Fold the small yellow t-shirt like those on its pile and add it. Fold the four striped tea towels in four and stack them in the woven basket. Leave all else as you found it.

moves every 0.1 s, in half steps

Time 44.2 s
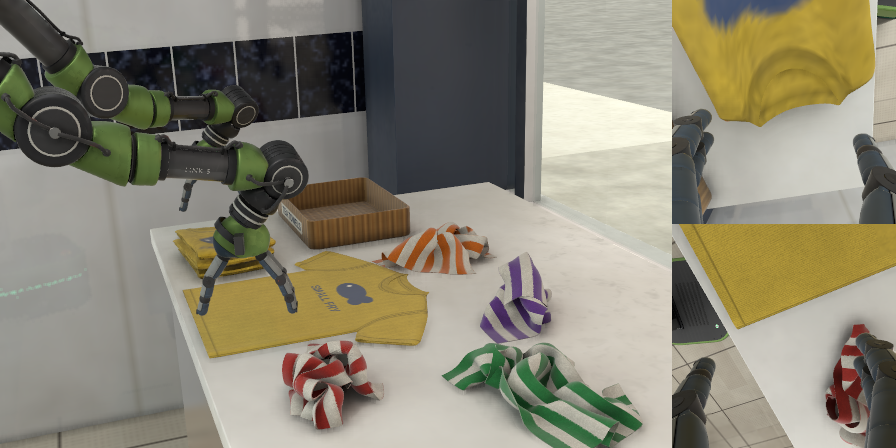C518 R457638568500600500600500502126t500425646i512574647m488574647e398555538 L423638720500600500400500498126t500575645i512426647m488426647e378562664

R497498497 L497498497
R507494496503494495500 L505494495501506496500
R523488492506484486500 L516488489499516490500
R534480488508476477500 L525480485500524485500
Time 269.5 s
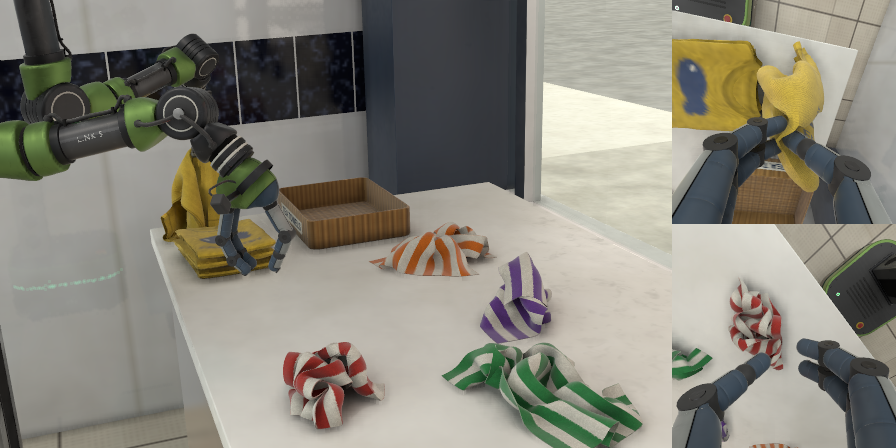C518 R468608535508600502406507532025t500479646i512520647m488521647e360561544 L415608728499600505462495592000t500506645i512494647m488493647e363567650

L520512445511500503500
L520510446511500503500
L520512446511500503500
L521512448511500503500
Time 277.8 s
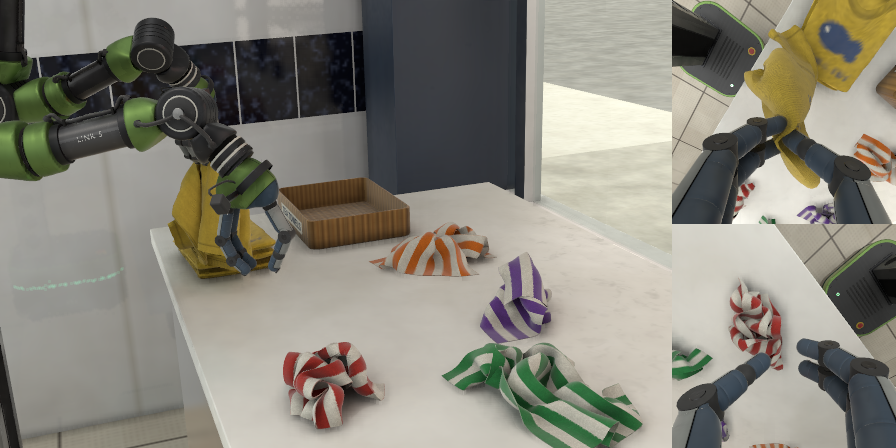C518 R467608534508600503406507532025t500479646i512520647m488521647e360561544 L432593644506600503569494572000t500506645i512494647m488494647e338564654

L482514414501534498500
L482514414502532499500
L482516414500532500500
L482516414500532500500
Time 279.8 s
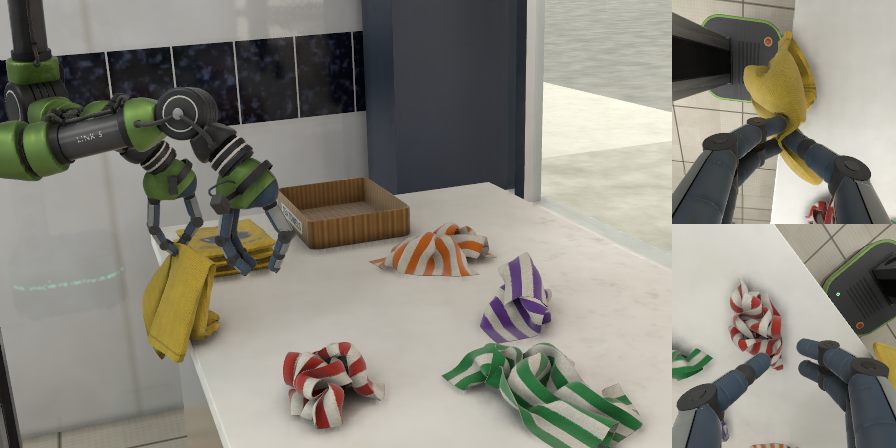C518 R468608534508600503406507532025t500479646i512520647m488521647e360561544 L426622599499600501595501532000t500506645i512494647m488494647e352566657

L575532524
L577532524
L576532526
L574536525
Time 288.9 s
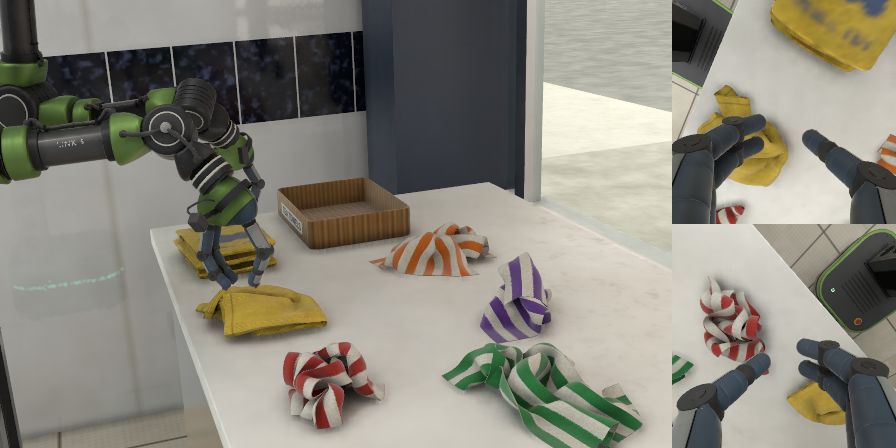C518 R458617542508600503407507537025t500479646i512520647m488521647e352558538 L446622642505600502570495571034t500526645i512475646m488474646e349566650

R454542536 L427538402499468490500
R449544539501502496500 L429538402499466488500
R445546541503500495500 L429538402499464488500
R444546543503500495500 L430536399499462488500
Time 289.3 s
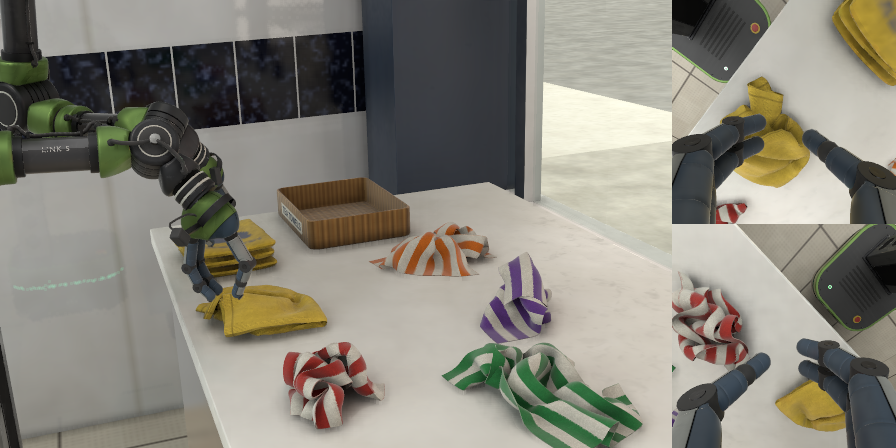C518 R451624548511599503408509539025t500479646i512520647m488521647e348554529 L435628627511599504556491583034t500526645i512475646m488474646e346566655

R446546542503500495500 L430538399499462488500
R449544539503500495500 L435536404499464488500
R464532529 L453526430499474490500
R478520517501500498500 L472514460499484496500
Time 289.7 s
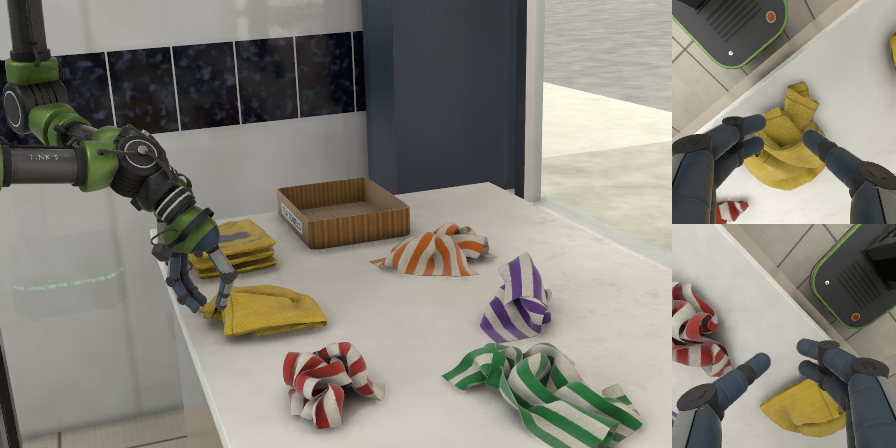C518 R444630554513599504408511539025t500479646i512520647m488521647e349552516 L426633613517598506540488591034t500526645i512475646m488474646e352566656

hold
L495502495
R499500502
hold
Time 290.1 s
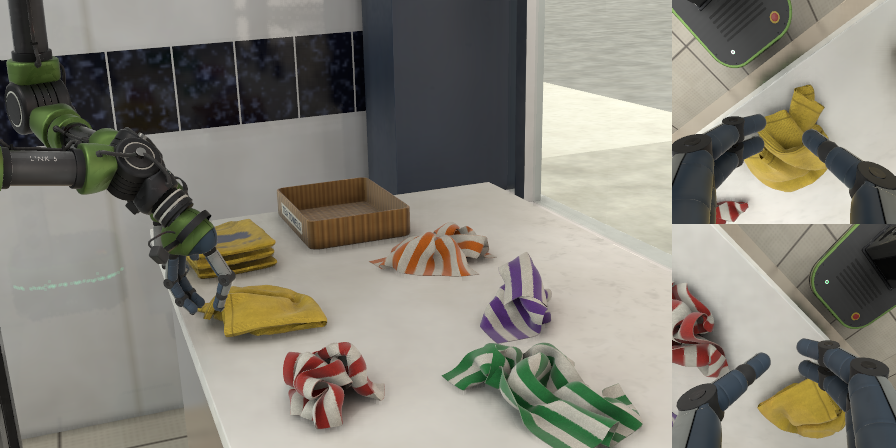C518 R443631554513599504408511539025t500479646i512520647m488521647e350552514 L425633612516598506538488592034t500526645i512475646m488474646e353566656

Rt500497500i500503500m500502500 L500502500498498499500t500502500i500498500m500499500
R499500496508504500500 L503508495494490493500
R500500492515510502500 L507516490486482487500
R499502488521514502500 L509522487481476483500
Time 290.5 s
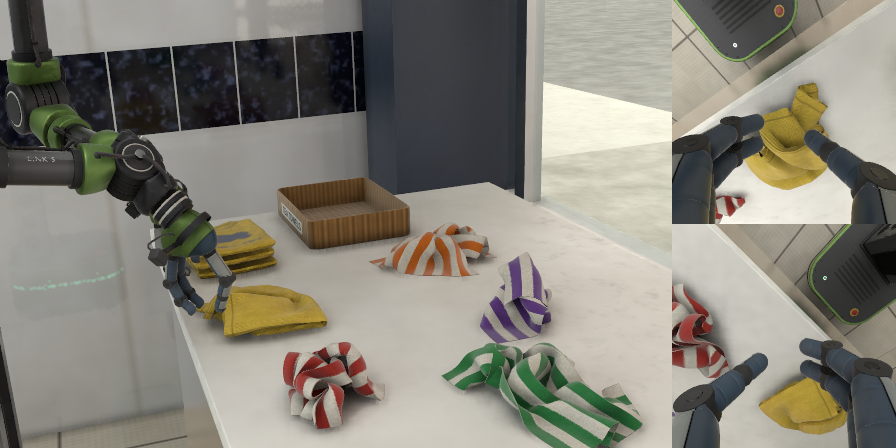C518 R443631553513599508409508542030t500476646i512523647m488522647e348551515 L426635611520598503532491594037t500528645i512473646m488474646e353566656

R499502488524516504500 L511526487478472481500
R498504486524516504500 L509528487478472479500
R498504486526516503500 L510528485478470479500
R500504485526516503500 L510528485478470479500
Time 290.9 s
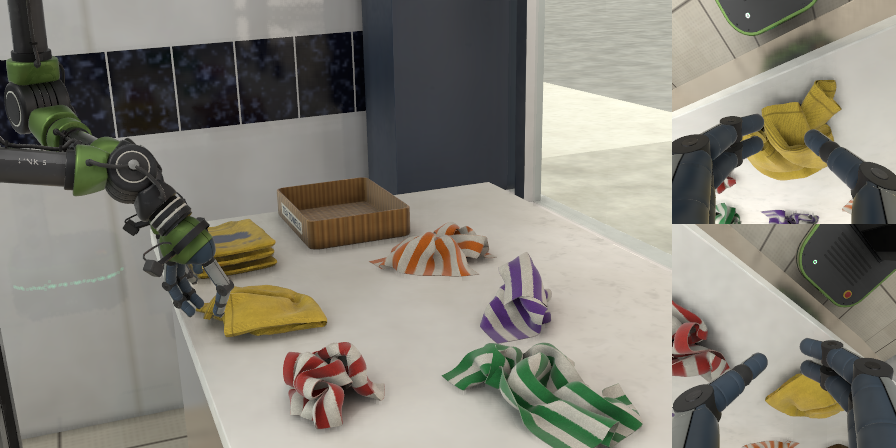C518 R443631552512597520413500550030t500476646i512523647m488522647e342550526 L428639608531595495517500599037t500528645i512473646m488474646e352566656

R500504485524516504500 L512528484478472481500
R501502489519514503500 L515532487484478486500
R502502491513512501500 L518538489
R501500496 L521542492495492497500
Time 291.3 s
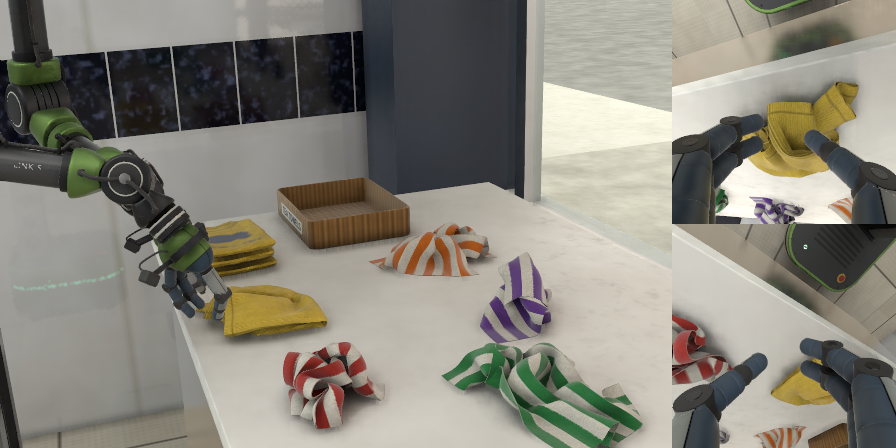C518 R443632550513595529417494556030t500476646i512523647m488522647e340550537 L430644606538592491506507600037t500528645i512473646m488473646e353566655

L521542494498494499500
L515530496
hold
hold
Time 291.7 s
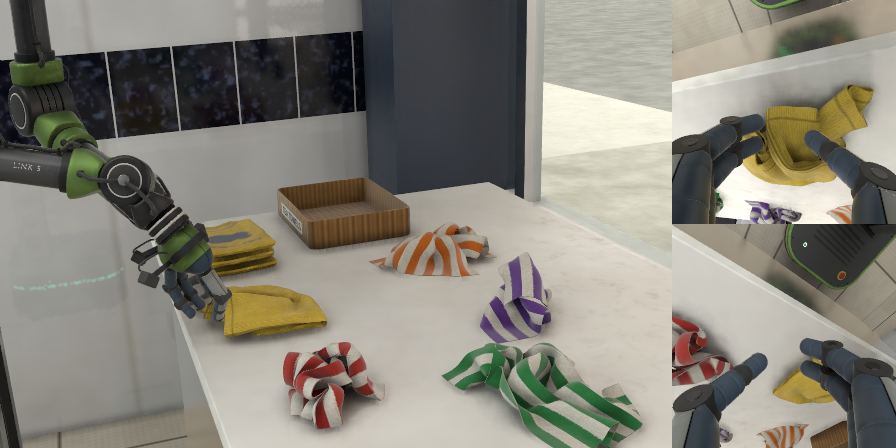C518 R443632550513595529418494557030t500476646i512523647m488522647e340550538 L433649605539592491504508600037t500528645i512473646m488473646e356567652

hold
L500500500
hold
L500502500
L499510496
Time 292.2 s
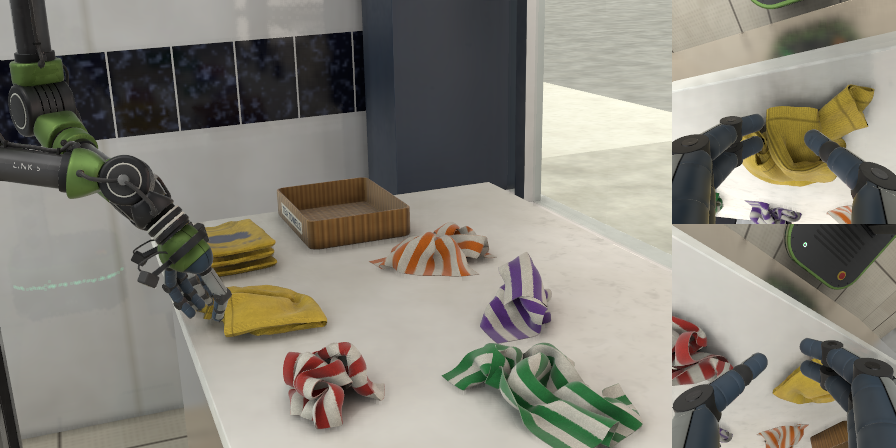C518 R443632550513595529418494557030t500476646i512523647m488522647e340550538 L433649605539592491504508600037t500528645i512473646m488473646e356567652

L498520494
L499528490
L500532492499498502500
L500534494
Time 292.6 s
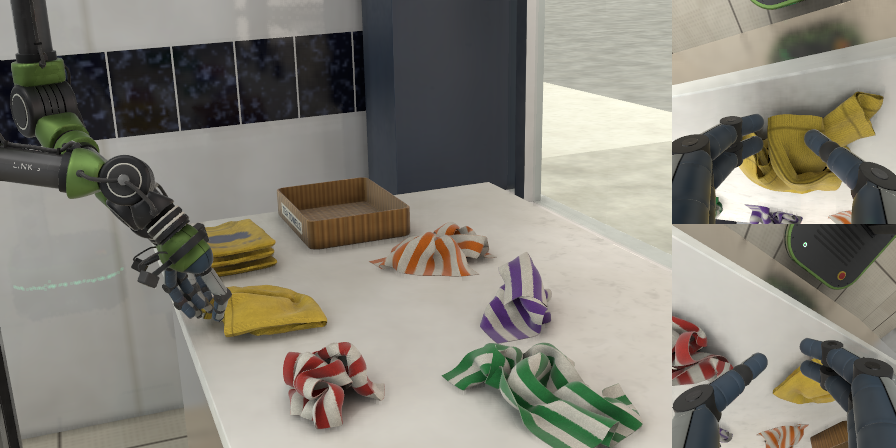C518 R443632550513595529418494557030t500476646i512523647m488522647e340550538 L433652604539592491503508600037t500528645i512473646m488473646e357567650

L501532498
L501524498500500500500
hold
hold
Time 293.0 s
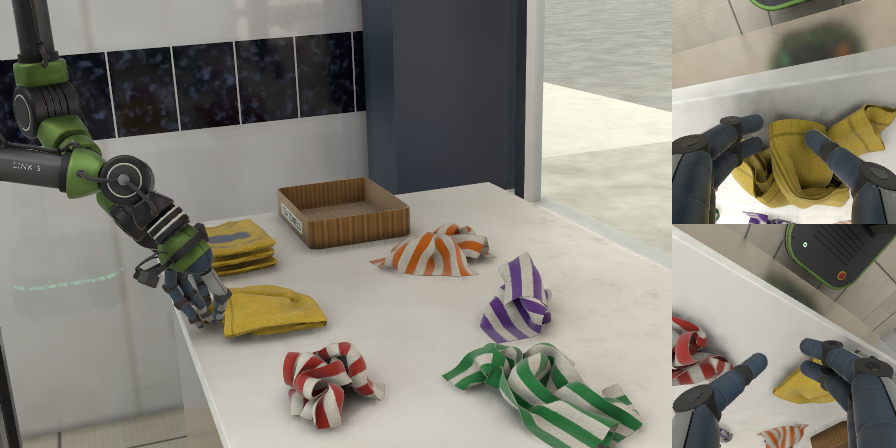C518 R443632550513595529418494557030t500476646i512523647m488522647e340550538 L433657604538592491503508600037t500528645i512473646m488473646e359567648

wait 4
L501500502
hold
hold
L500500500
hold
hold
L500500500t500495500i500504500m500504500
hold
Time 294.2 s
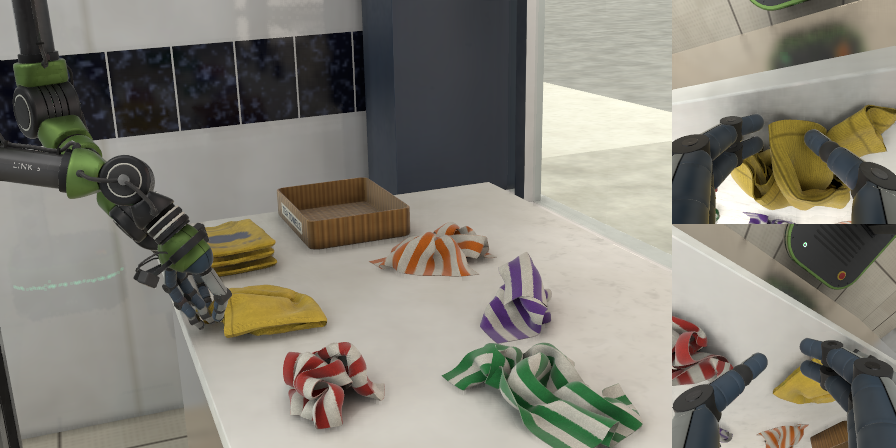C518 R443632550513595529418494557030t500476646i512523647m488522647e340550538 L433657604538592491503508600036t500527645i512474646m488474646e359567648

Li500504500
Lt500496500i500504500m500504500
Lt500496500i500504500
Lt500496500i500504500m500504500
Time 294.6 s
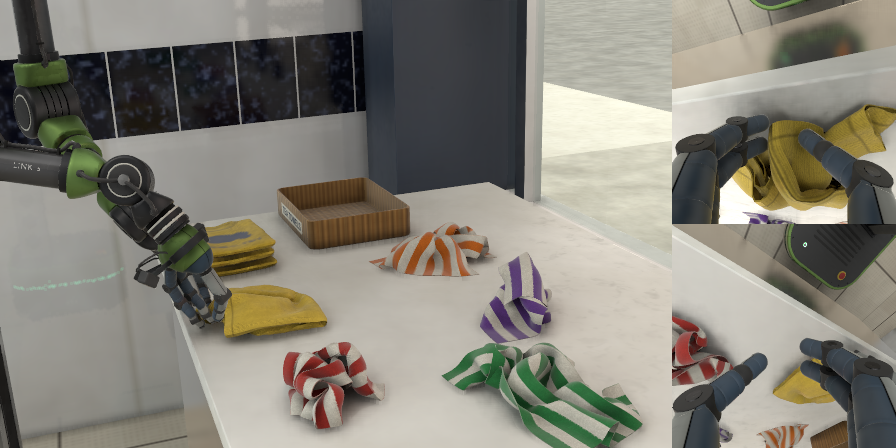C518 R443632550513595529418494557030t500476646i512523647m488522647e340550538 L433657604538592491503508600025t500521645i512479646m488479646e359567648

Lt500496500i500504500m500504500
Lt500496500i500504500
Lt500496500i500504500m500504500
Lt500496500i500504500
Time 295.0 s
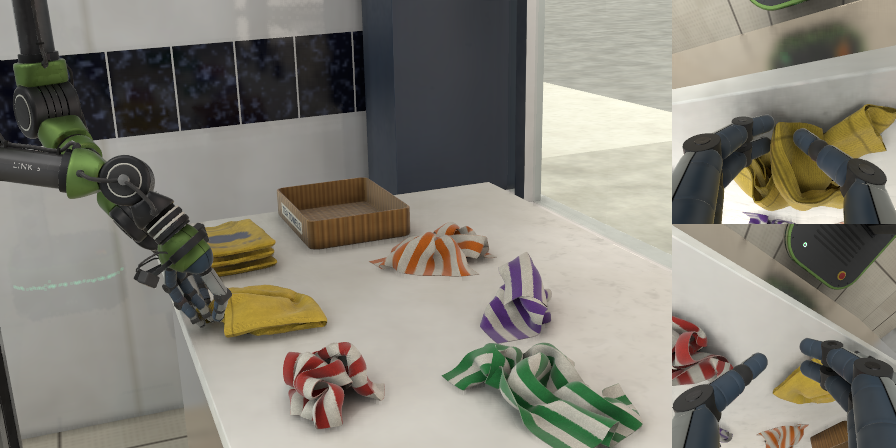C518 R443632550513595529418494557030t500476646i512523647m488522647e340550538 L433657604538592491503508600017t500517645i512483646m488483646e359567648

Lt500496500i500504500m500504500
Lt500496500i500504500m500504500
Lt500495500i500504500
Lt500495500i500504500m500504500
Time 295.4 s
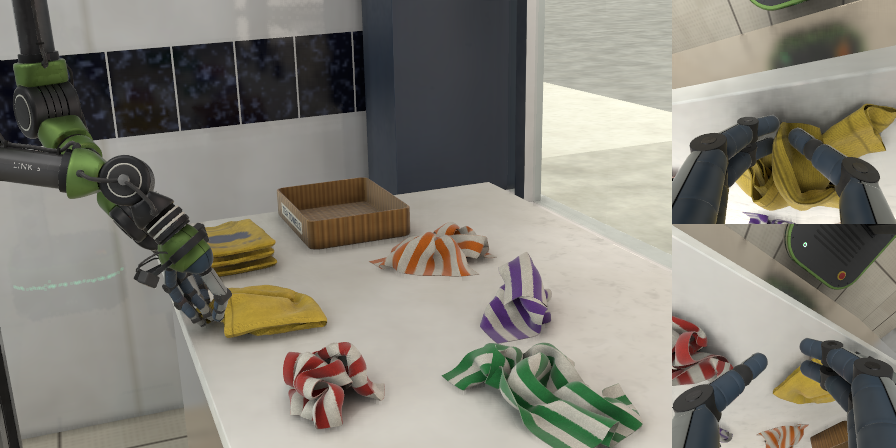C518 R443632550513595529418494557030t500476646i512523647m488522647e340550538 L433657604538592491503508600008t500512645i512488646m488487646e359567648

Lt500495500i500504500m500504500
Lt500495500i500505500
Lt500495500i500505500m500504500
Lt500495500i500505500m500504500
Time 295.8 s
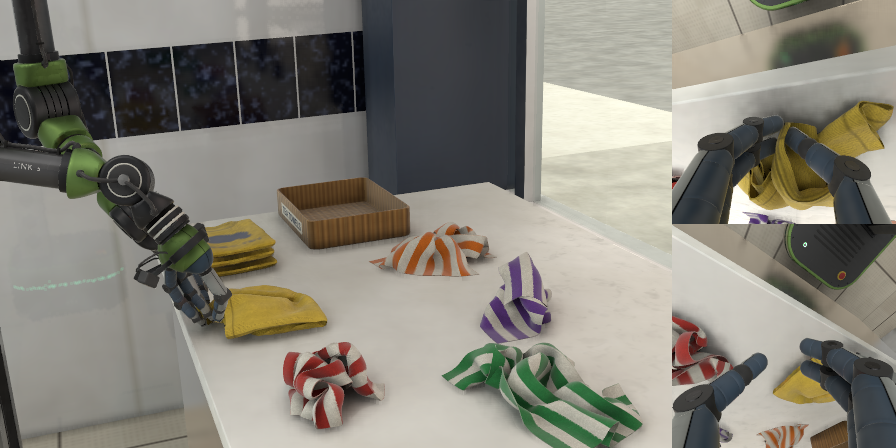C518 R443632550513595529418494557030t500476646i512523647m488522647e340550538 L433657604538592491503508600001t500508647i512491648m488490647e359567648

Lt500494499i500506499m500505500
Lt500498499i500507499m500506500
Li500508499m500507499
Li500508499m500508499
Lm500508499
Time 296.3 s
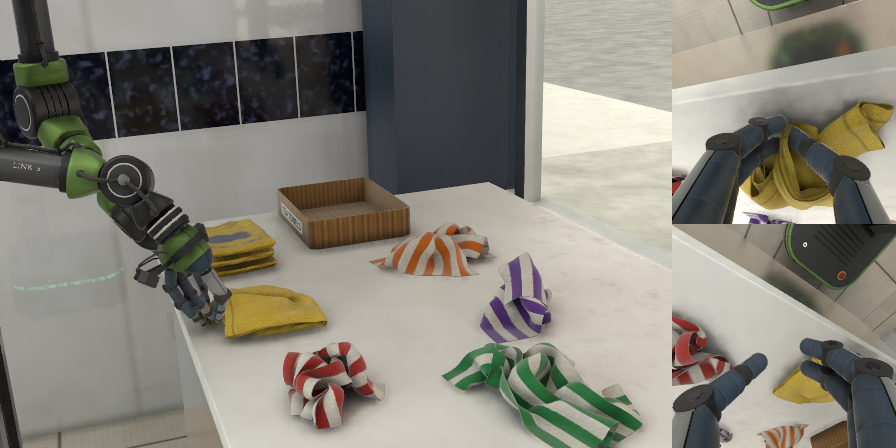C518 R443632550513595529418494557030t500476646i512523647m488522647e340550538 L433657604538592491503508600000t500510647i512495648m488493648e359567648

Lt500486494i500509495m500509496
Lt500477488i500516491m500516491
Lt500470483i500521488m500521488
hold
Li500520489
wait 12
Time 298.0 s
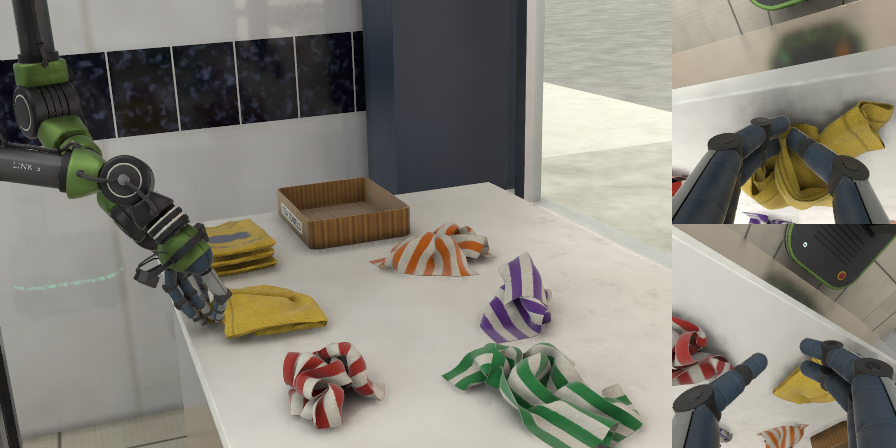C518 R443632550513595529418494557030t500476646i512523647m488522647e340550538 L433657604538592491503508600000t500507646i512497647m488494647e359567648

L497482505500502500500
L495466512502504499500
L493452519502506499500
L492448523504506499500
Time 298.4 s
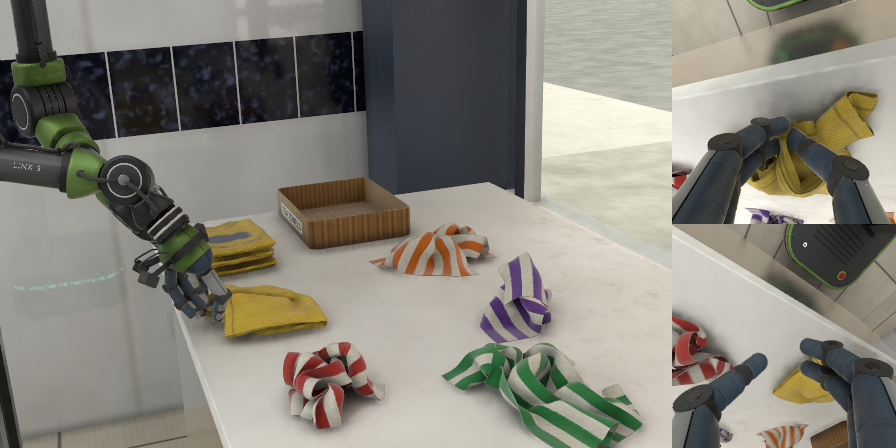C518 R443632550513595529418494557030t500476646i512523647m488522647e340550538 L433652605538592491505508600000t500507646i512497647m488494648e357567651

L494448529504506499500
L493452535504508499500
L492456540504508499500
L491458540504508499500
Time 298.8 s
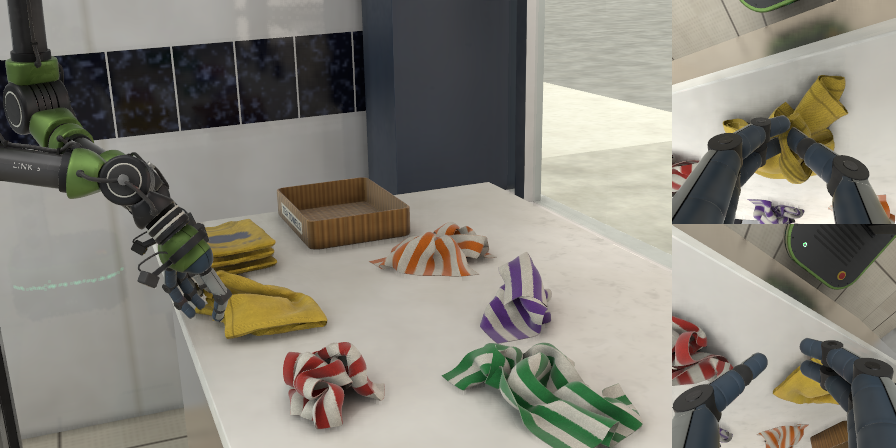C518 R443632550513595529418494557030t500476646i512523647m488522647e340550538 L432645611538592491509506599000t500507646i512497647m488494648e352566656

L492470531
hold
hold
hold
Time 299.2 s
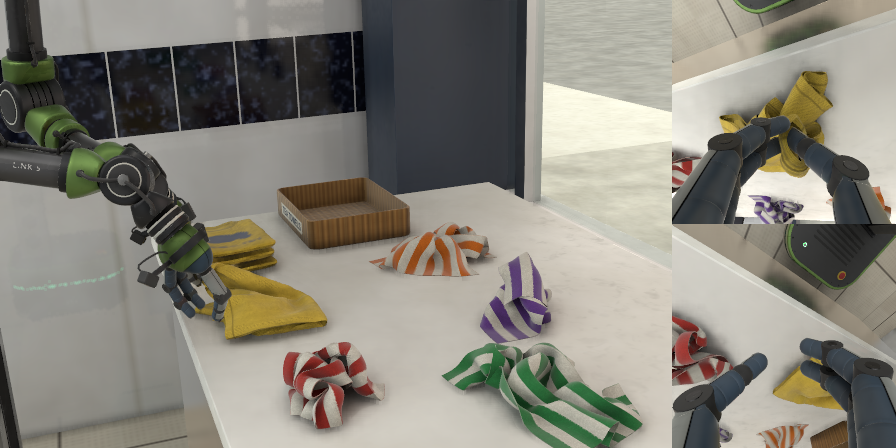C518 R443632550513595529418494557030t500476646i512523647m488522647e340550538 L431642614538592492511505599000t500507646i512497647m488494648e349565658

L500498500
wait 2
R494506523501508502500 L495480520500502500500
R490510546501514502500 L492460538501506498500
R487514564498520501500 L491444555503508497500
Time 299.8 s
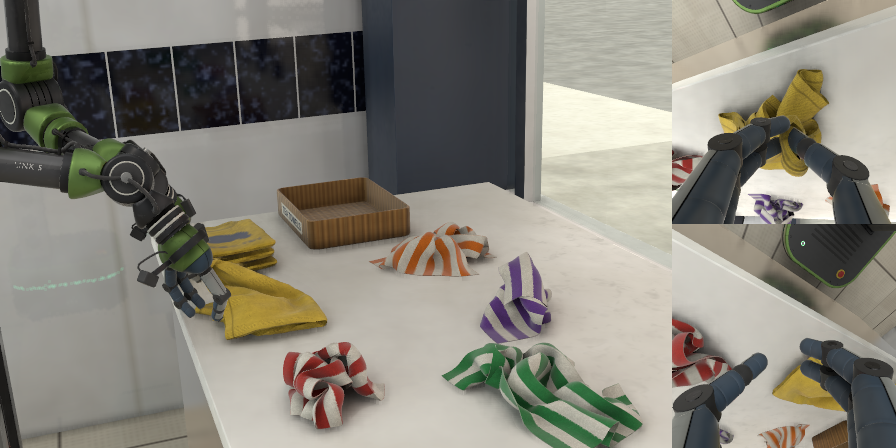C518 R442633553513595529420493559030t500476646i512523647m488522647e341550532 L431640616538592491512504599000t500507646i512497647m488494648e347565660

R487514572498522499500 L490438559503508497500
R486518577497524497500 L490440561504508499500
R486522581499524496500 L490446559504506499500
R485526585499524498500 L489450557504506499500
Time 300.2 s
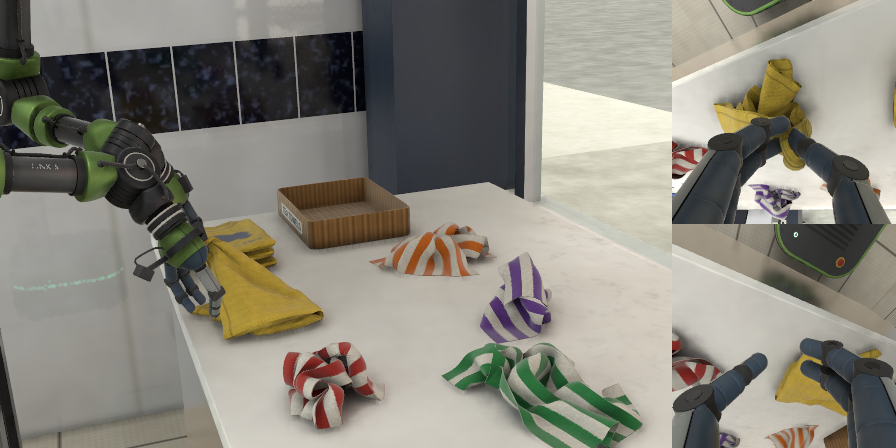C518 R440635564517595526427494568030t500476646i512523647m488522647e354553511 L429630625538592491516503599000t500507646i512497647m488494648e338563664

R484528582500522500500 L490454553
R486520562 L492466540502504499500
hold
hold
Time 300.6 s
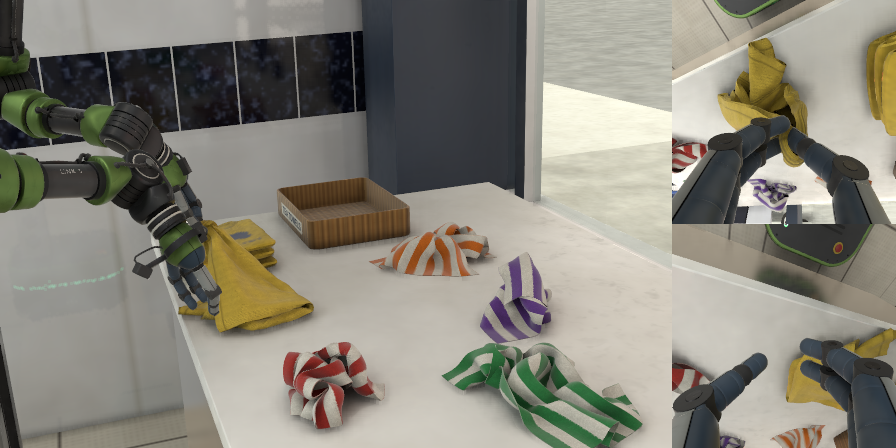C518 R438639574520595524434495575030t500476646i512523647m488522647e369557507 L428625632538592491518502598000t500507646i512497647m488494648e332561666

hold
R498500501
R500500500500500500500
hold
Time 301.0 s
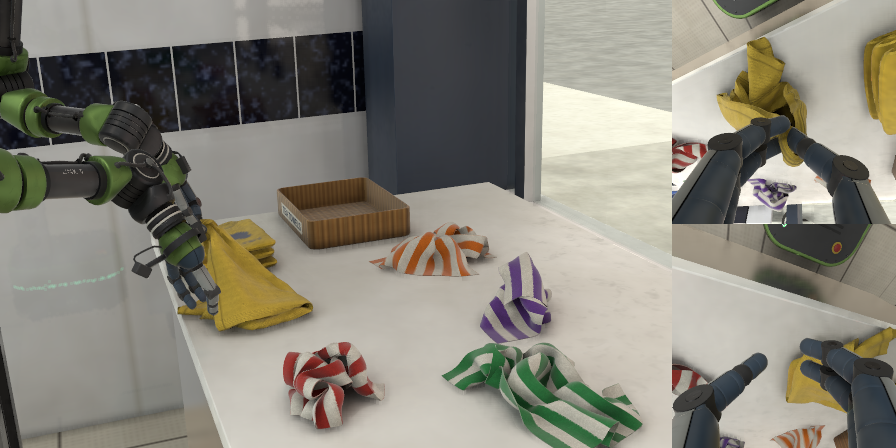C518 R438639575520595524434494575030t500476646i512523647m488522647e370557507 L428624632538592492519501598000t500507646i512497647m488494648e331560666

hold
R501500502 L501500502
R502500501 L502500501 B499500500
R505500503 L504500501 B498500500
R507500502 L507498502 B496500500
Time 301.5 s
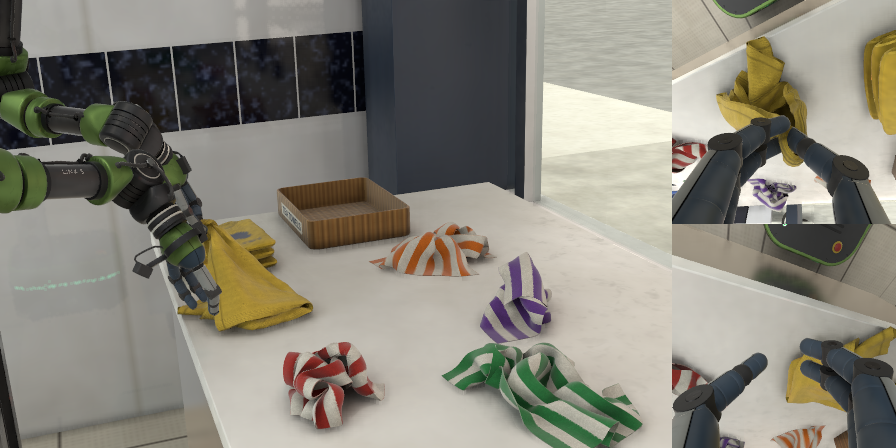C518 R438639575520595524434494575030t500476646i512523647m488522647e369557507 L428624632538592491519501598000t500507646i512497647m488494648e331560665

R509498504 L509498504 B495500500
R511498503 L512498505 B494500500
R514498504 L514500504 B493500500
R518500505 L518500505 B491500500
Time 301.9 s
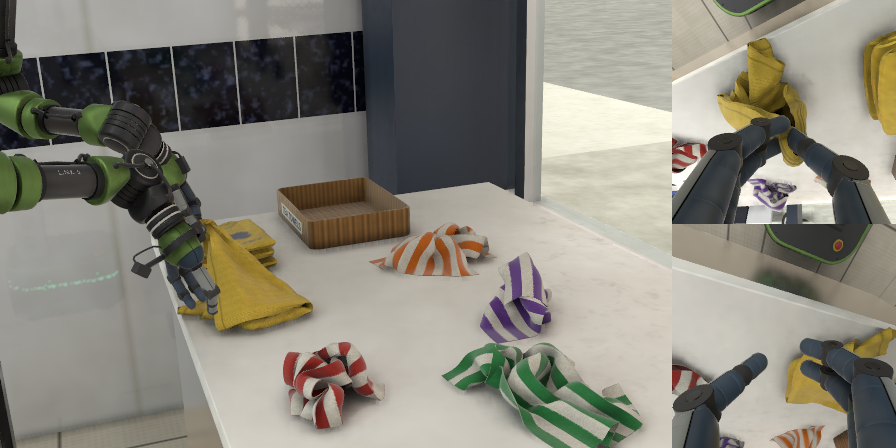C518 R438639575520595524434494575030t500476646i512523647m488522647e367558508 L427624632538592491519501598000t500507646i512497647m488494648e329561663

R521500507 L523500506 B490500500
R523500508 L525498507 B490500500
R526498509 L527498509 B489500500
R530498510 L529500508 B488500500
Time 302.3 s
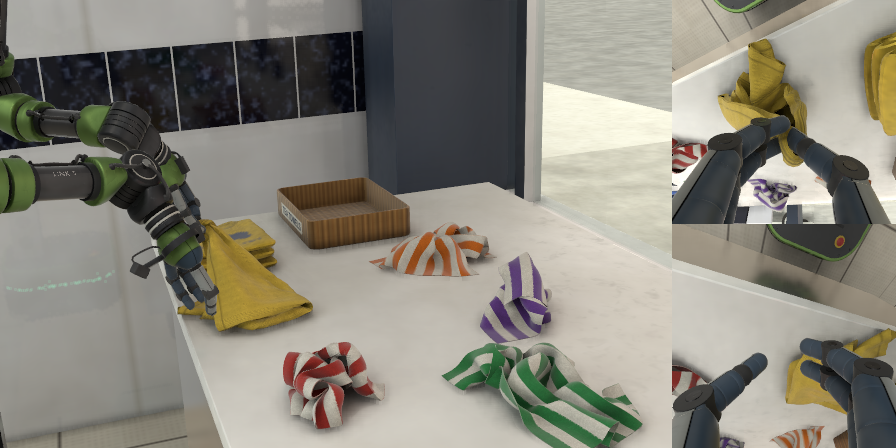C518 R437639575519595524434494575030t500476646i512523647m488522647e363559511 L427624632538592491519501598000t500507646i512497647m488494648e327562659

R532500510 L532500510 B487500500
R534500509 L534498509 B486500500
R536500511 L535498513 B485500500
R537498512 L537498512 B484500500
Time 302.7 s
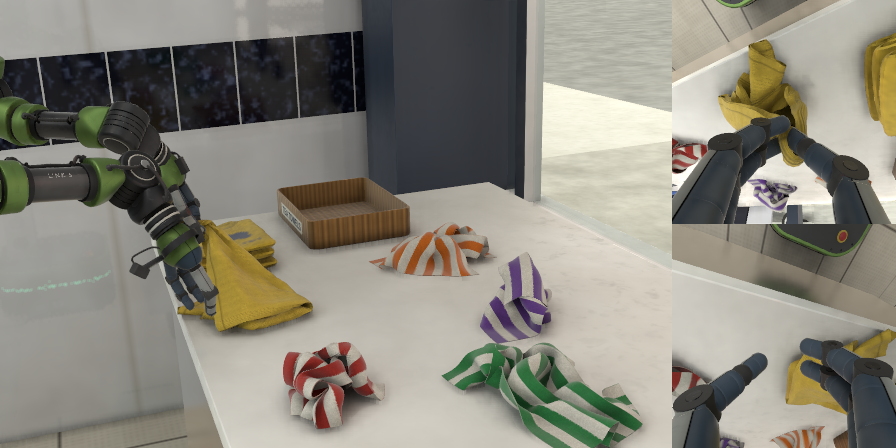C518 R437639575519595524434494575030t500476646i512523647m488522647e358561513 L427624632538592491519501598000t500507646i512497647m488494648e324563654

R539498512 L537498512 B484500500
R541498513 L539500512 B484500500
R541500513 L541500513 B483500500
R544500515 L544500515 B483500500
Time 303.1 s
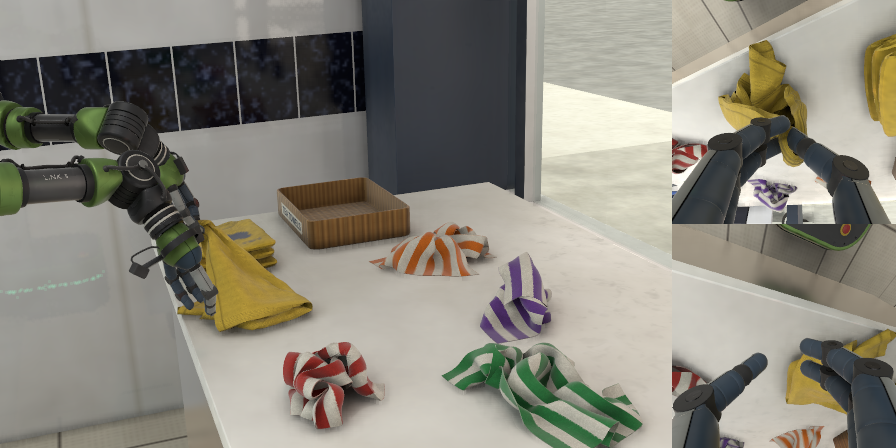C518 R437639575519595524434494575030t500476646i512523647m488522647e354563517 L427624632538592491519501598000t500507646i512497647m488494648e321564649

R543500513 L544498515 B482500501
R543498513 L543498513 B482500501
R543498513 L543498513 B482500500
R542498515 L541498513 B483500500
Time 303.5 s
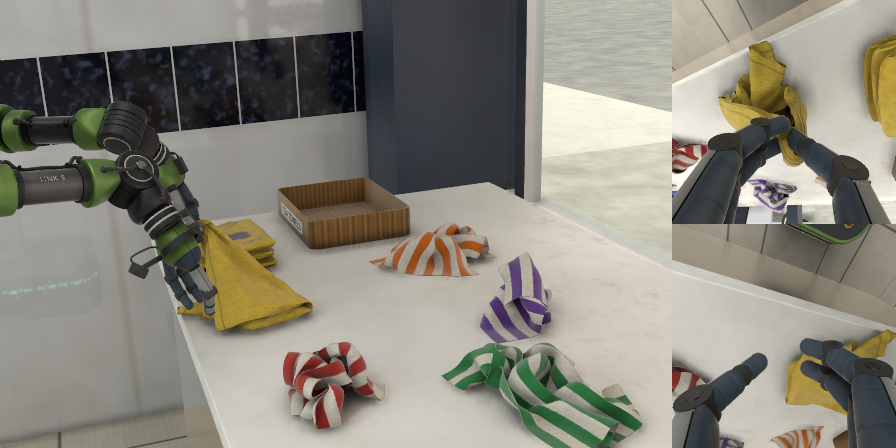C518 R436639574519595524434494575030t500476646i512523647m488522647e351564519 L426624632538592491518501598000t500507646i512497647m488494648e319566643

R544498515 L544498515 B482500500
R544498515 L544498515 B482500500
R543498513 L544500515 B483500500
R541498511 L541498513 B484500500
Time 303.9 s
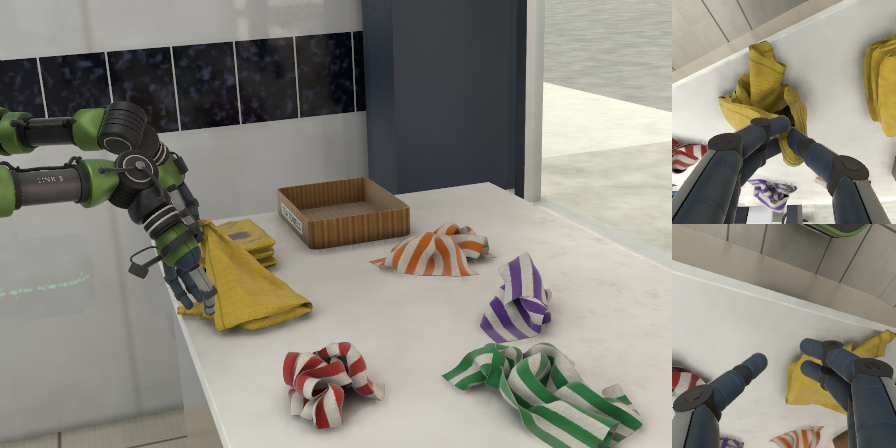C518 R437639575519595524434494575030t500476646i512523647m488522647e348566522 L426624632538592492518501598000t500507646i512497647m488494648e318566639

R541500513 L541500513 B484500500
R539500512 L539498512 B484500500
R539498512 L537498512 B484500500
R536498511 L534498511 B485500500
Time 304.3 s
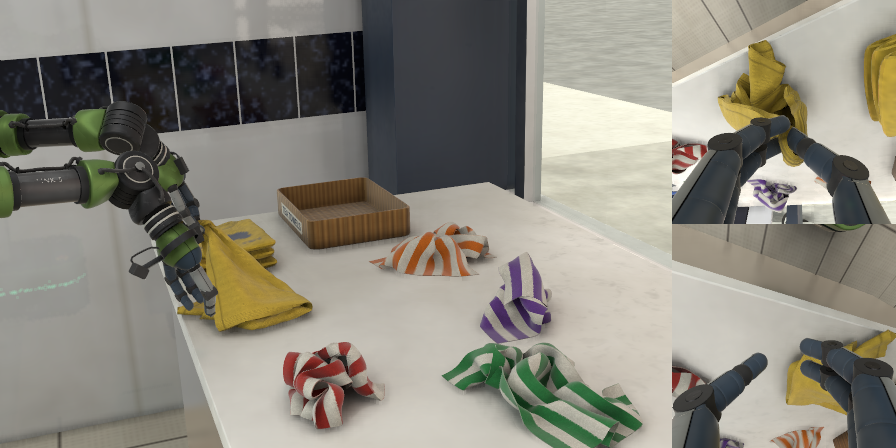C518 R437639575519595524434494575030t500476646i512523647m488522647e346566524 L427624632538592492518501598000t500507646i512497647m488494648e317567636

R534498511 L532498512 B486500500
R532500510 L532498510 B487500500
R532498512 L532498510 B488500500
R527498509 L529498508 B489500500
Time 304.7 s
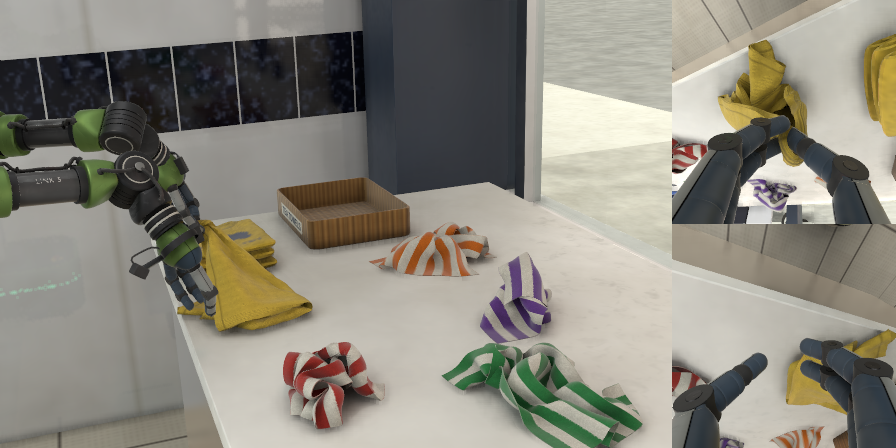C518 R437639575519595524434494575030t500476646i512523647m488522647e345567526 L427624632538592492518501598000t500507646i512497647m488494648e317567633

R526498509 L525498507 B490500500
R521498507 L523498508 B491500500
R519498507 L519498507 B492500500
R518498505 L516498506 B493500500
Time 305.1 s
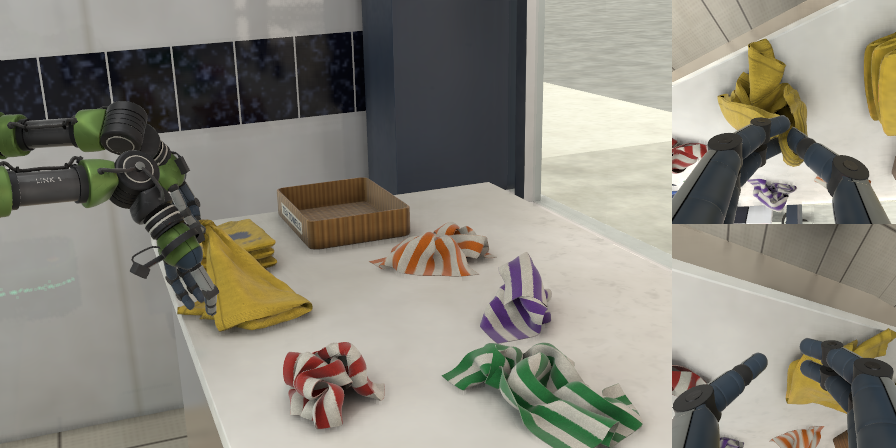C518 R437639575520595524434494575030t500476646i512523647m488522647e345567527 L427624632538592492518501598000t500507646i512497647m488494648e317567631

R516498504 L514500504 B494500500
R511500503 L511500503 B495500500
R509500504 L509500504 B496500500
L505498503
